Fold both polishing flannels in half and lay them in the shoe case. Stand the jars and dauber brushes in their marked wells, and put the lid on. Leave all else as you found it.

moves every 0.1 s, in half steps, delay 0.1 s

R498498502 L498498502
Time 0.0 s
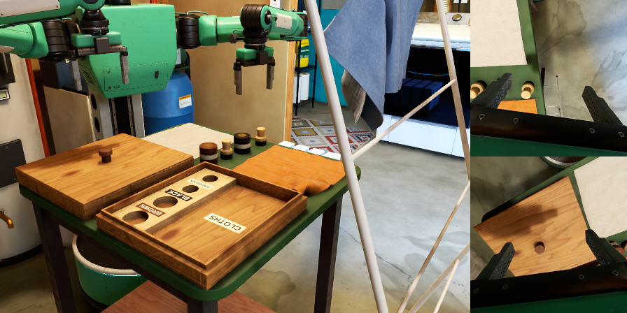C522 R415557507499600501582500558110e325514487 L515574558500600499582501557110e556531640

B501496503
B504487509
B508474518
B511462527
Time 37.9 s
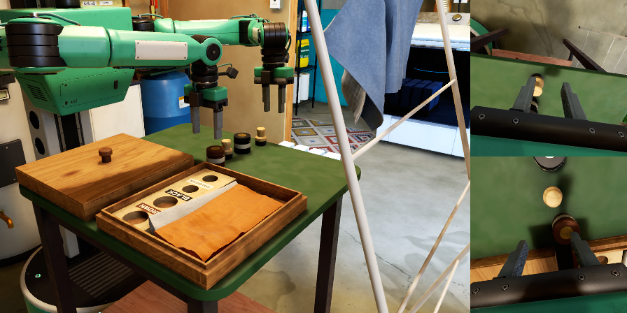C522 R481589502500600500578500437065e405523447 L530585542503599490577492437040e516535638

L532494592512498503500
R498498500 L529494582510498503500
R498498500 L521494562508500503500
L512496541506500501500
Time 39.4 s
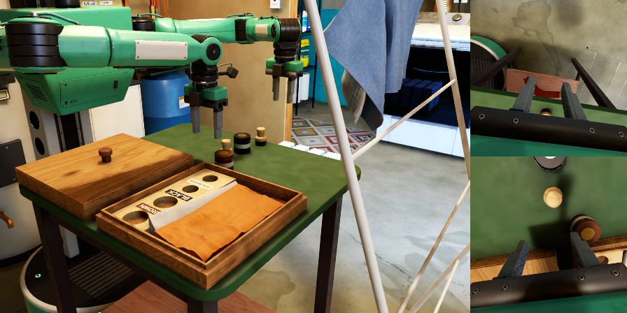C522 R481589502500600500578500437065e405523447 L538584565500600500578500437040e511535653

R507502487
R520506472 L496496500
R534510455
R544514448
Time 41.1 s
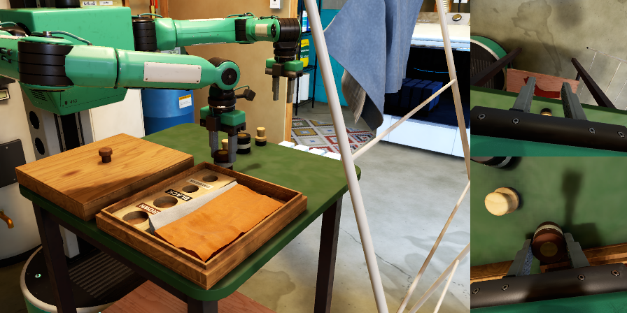C522 R492601489500600500578500437047e408531449 L538584565500600500578500437040e511535653

R498482500
R498464500
R496440498
R492422495
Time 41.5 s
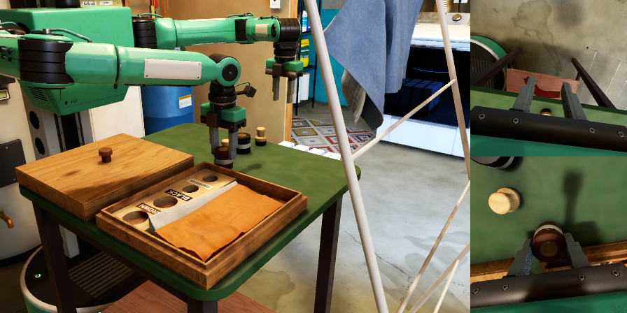C522 R492596489500600500578500437047e407528448 L538584565500600500578500437040e511535653

R480424474
R466440449
R452466428
R445488418
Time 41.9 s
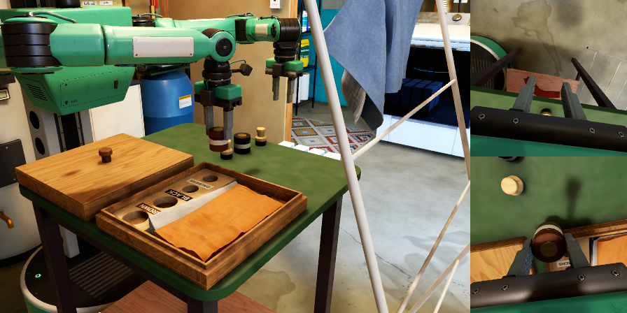C522 R487582481500600500578500437047e398522442 L538584565500600500578500437040e511535653

R443498415
R445498414
R445498414
R443498415e435500467
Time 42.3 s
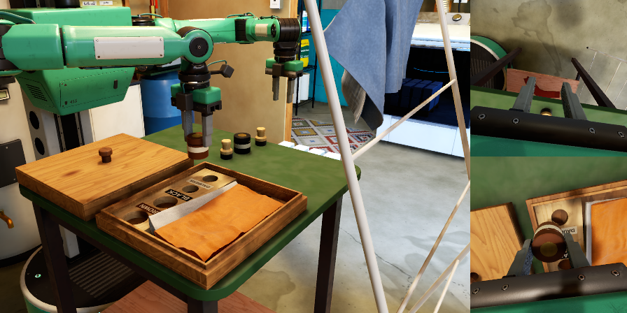C522 R476581465500600500578500437047e387522434 L538584565500600500578500437040e511535653

R443498415e435498471
R443498415 Le501492494
R443498415
R443498415
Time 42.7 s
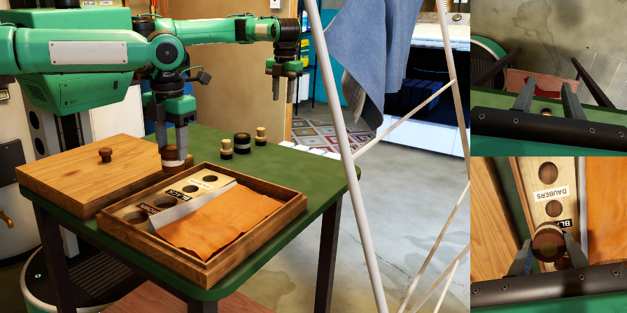C522 R463581443500600500578500437047e368523426 L538584565500600500578500437040e511534653

R443500415
R445506418
R459526437
R472546458
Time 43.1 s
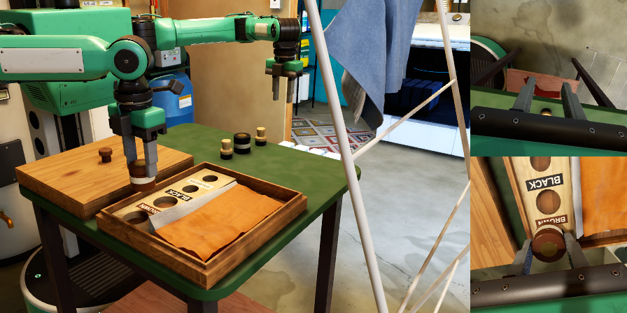C522 R453582427500600500578500437047e358524424 L538584565500600500578500437040e511534653

R486546479
R496532494
R498514502
R498502502
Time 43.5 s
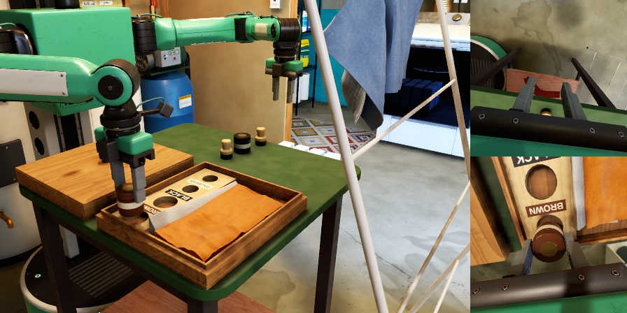C522 R449591421500600500578500437047e355529422 L538584564500600500578500437040e511534653

hold
hold
R500500502
R502502502
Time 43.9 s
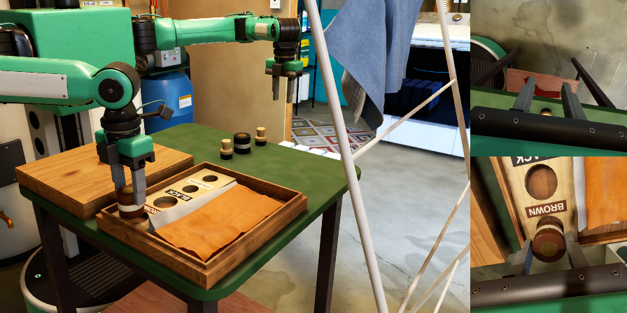C522 R449592421500600500578500437047e355529422 L538584565500600500578500437040e511534653

R504504502e514494503
R504506502e514496503
R502506504e508504501
R498508502
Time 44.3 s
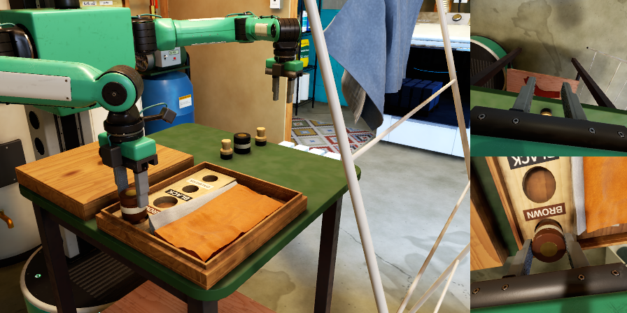C522 R450594422500600500578500437047e357529423 L538584565500600500578500437040e511533653

R498508500
R498508500
R498508502
R498508502
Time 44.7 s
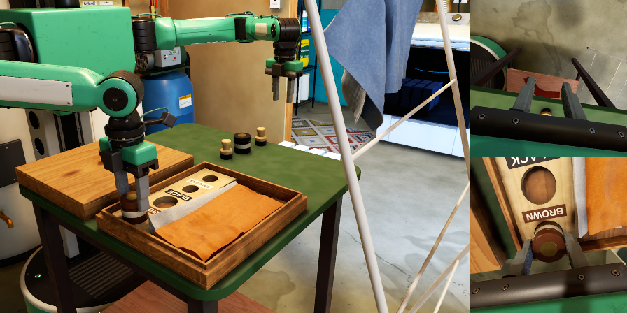C522 R450596422500600500578500437047e357530423 L538584565500600500578500437040e511533653

R498508502
R498508500
R498508500
R498506500
